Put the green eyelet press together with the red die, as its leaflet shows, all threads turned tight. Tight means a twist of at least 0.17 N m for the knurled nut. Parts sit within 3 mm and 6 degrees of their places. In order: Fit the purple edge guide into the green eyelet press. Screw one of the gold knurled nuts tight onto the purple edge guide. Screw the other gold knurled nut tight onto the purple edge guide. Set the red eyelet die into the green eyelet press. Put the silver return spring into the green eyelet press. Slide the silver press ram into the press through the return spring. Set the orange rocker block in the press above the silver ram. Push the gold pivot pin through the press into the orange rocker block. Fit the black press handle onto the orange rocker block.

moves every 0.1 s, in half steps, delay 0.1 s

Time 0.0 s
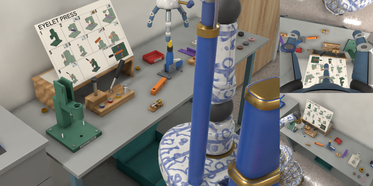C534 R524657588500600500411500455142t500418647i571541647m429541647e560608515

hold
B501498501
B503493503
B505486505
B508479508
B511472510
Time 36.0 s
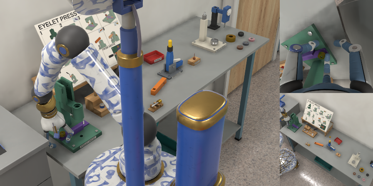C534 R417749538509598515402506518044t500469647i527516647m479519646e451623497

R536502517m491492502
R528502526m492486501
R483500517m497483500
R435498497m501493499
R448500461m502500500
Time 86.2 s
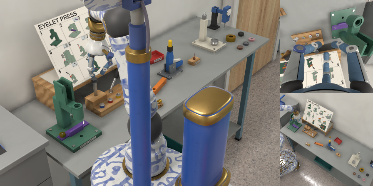C534 R454696578489599500402489487030t500477646i520512646m480512646e486611504

B495456500
B494453499
B494450499
B493447499
B493445499
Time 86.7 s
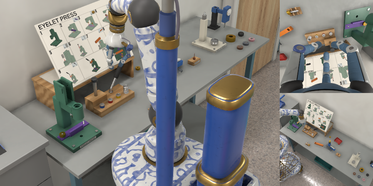C534 R473696593488599500402489487030t500477646i520512646m480512646e504611519

B493444499
B493444499
B493446499
B494449499
B494451499
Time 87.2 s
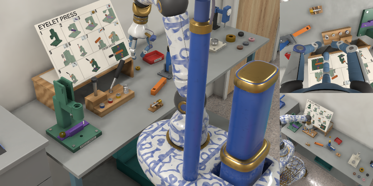C534 R495696613488599500401488487030t500477646i520512646m480512646e526611538

B495455499
B495459499
B496464500
B496470500
B497476500
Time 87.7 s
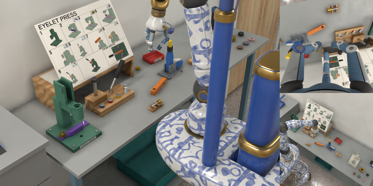C534 R513696628488599500401488488030t500477646i520512646m480512646e543611553

B498484499
B499491499
hold
hold
hold
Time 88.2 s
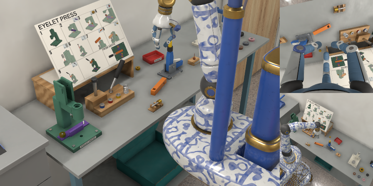C534 R519696633488599500401488488030t500477646i520512646m480512646e549611558

hold
hold
R495506510t500495500i505502500m496503500
R489512523501498502500t500494500i506503500m495503500
R480524545499494503500m495503500
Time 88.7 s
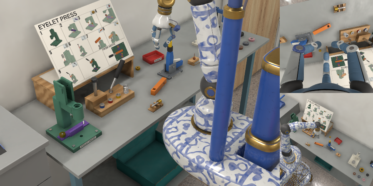C534 R518697634488599500401488487035t500474646i522513646m478513646e548611559

R472534565499492503500
R464546585498492505500
R459552595498490507500
R458554597500490506500
R458558597500490506500
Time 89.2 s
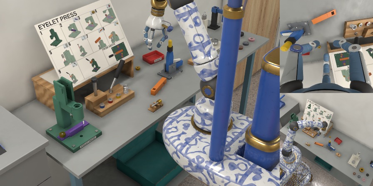C534 R511706651486599496403485481043t500471646i526515646m474515646e534621576

R459564595500490506500
R462568592500490506500
R465576582503492508500
R468584571502494506500
R474586554502496506500e491584554
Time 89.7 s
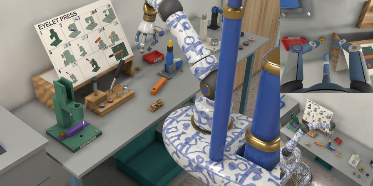C534 R500726676481598493406480472043t500471646i526515646m474515646e527644600

R478582535
R483568519501498504500
R487550507
R494530502
R496516499
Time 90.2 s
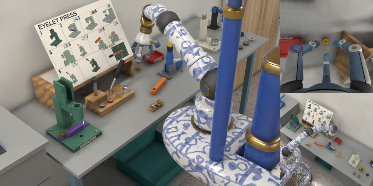C534 R495744682479598492407478470043t500471646i526515646m474515646e526661610

hold
hold
hold
R500500500
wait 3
R498510501t500504500i496498500m504498500
R496522501
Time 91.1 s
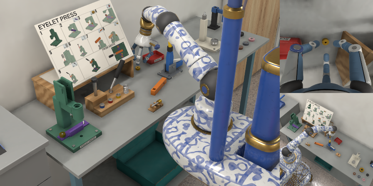C534 R495745683479598493407478470043t500471646i526515646m474515646e526661610

R492536503t500504500i496498500m504498500
R491544503t500504500i496498500m504497500
R492538501502500499500t500504500i496498500m504497500
R496524499t500504500i496498500m504497500
R497510499t500504500i496498500m504498500
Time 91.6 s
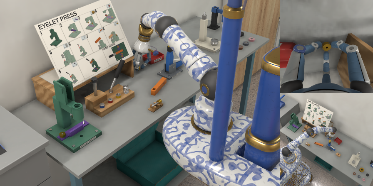C534 R493754683479598493407478470029t500478646i520512646m480511647e525667612

Rt500504500i496498500m504498500
Rt500503501i496497500m504498500
Rt500498501i500499500m504498500
Rt500499500i498498499m502499499
Rt500503498i494496497m506497497
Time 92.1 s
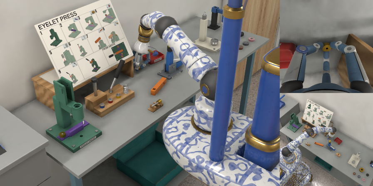C534 R493755683479598494407479470022t500482646i517510647m484509647e524667612

Rt500507497i489494495m509495495
R499496498t500508497i488494494m510494495
R502486495
R510470480
R521454463m510496495
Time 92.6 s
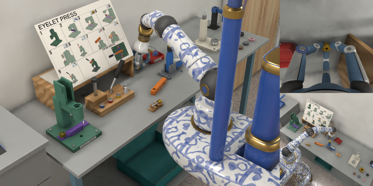C534 R493753682479598494407478470019t500482646i515510646m485507646e524666612

R531444438500496500500e497410448
R541440418i490493495e500398434
R546446401499494498500
R547454392499492498500
R542468384497492499500
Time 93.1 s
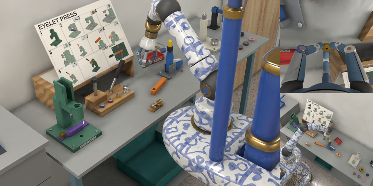C534 R503740663479598494408479467019t500482646i516509646m485507646e525642597

R535480377497492499500
R521492374497490497500
R504496373497486497500
R484498374497484499500e515456427
R466498378497484499500
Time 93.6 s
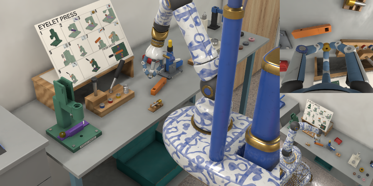C534 R508736631481598492411479459019t500482646i516509646m485507646e533622577

R448498383499484498500
R437496386499484498500
R428496392497482499500
R419496395497482499500
R413496403498482501500
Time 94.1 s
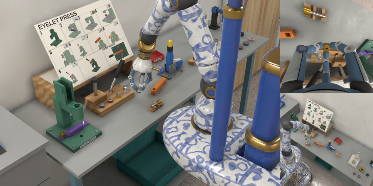C534 R495735604483598489417480447019t500482646i516509646m485508646e535615561

R407496410498482501500e473506465
R401496416498484501500e462512469
R396498420498484501500e455518474
R393498430499484503500e450522477
R392498438499484503500
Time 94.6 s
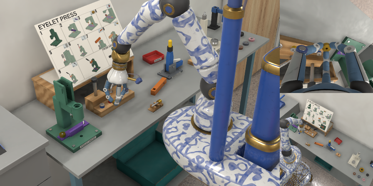C534 R470735580485598486426480435019t500482646i516509646m485508646e527617553

R395504450499486503500
R406514461499490503500t500508496i490494495m509496496
R426524475499494503500
R440530487
R458528494
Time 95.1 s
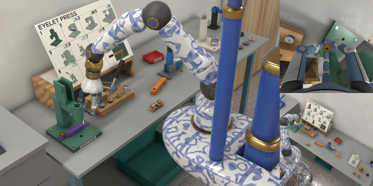C534 R444738567487598484434479428019t500483646i516509646m485508646e512627549

R468522494
R480512497
R489506500
hold
R500500500
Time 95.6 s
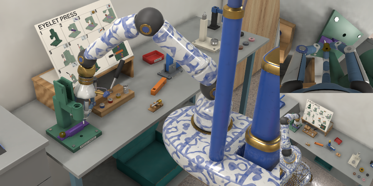C534 R437743566486598484434479428019t500483645i516509646m485508646e506632549

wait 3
R500502500
R499506498i491493495m510497496
R497510499
R500510500
R500510500
